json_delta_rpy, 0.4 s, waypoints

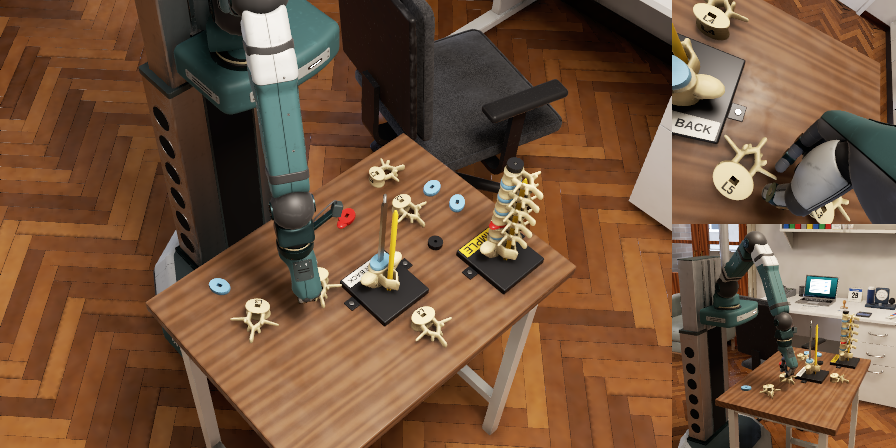R 462 -190 819, -45 23 -86, 77 -40 -51, 8, tips 15 30 124, 15 63 125, 6 43 74. Base. Camera 1212 -777 2183, -47 42 -78, 66 75 0

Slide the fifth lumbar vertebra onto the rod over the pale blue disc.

{"arm": {"position": {"x": -0.8, "y": -1.6, "z": 0.0}, "rotation": {"roll": 3.0, "pitch": 6.0, "yaw": 9.7}, "thumb": {"thumb_x": 0.0, "thumb_y": 0.3, "thumb_z": 0.0}, "index": {"index_x": -0.2, "index_y": 0.3, "index_z": 0.0}, "middle": {"middle_x": -0.1, "middle_y": 0.1, "middle_z": -0.7}}}
